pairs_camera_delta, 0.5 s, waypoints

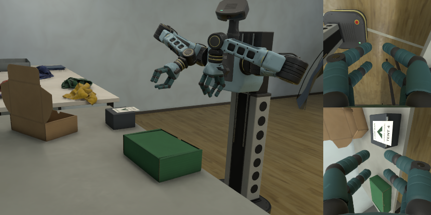R -23 -118 1438, -75 62 -24, 48 75 45, 22, tips 19 -19 131, 19 19 131, -19 19 131, -19 -19 131. L 213 -64 1274, -7 94 33, -89 9 -45, 16, tips 19 16 131, 19 -16 131, -19 -16 131, -19 16 131. Base. Camera 1210, 2 -97 -24

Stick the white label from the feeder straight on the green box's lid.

R: position x=-59 y=+102 z=+16 rotation rx=-6.6 ry=-3.9 rz=+12.2 grip=+1 index index_x=+0 index_y=+0 index_z=+0 middle middle_x=+0 middle_y=+0 middle_z=+0 ring ring_x=+0 ring_y=+0 ring_z=+0 | L: position x=+0 y=+0 z=+0 thumb thumb_x=+0 thumb_y=+0 thumb_z=+0 index index_x=+0 index_y=-1 index_z=+0 middle middle_x=+0 middle_y=-1 middle_z=+0 | base forward=+0 left=+0 turn_left=+0.0
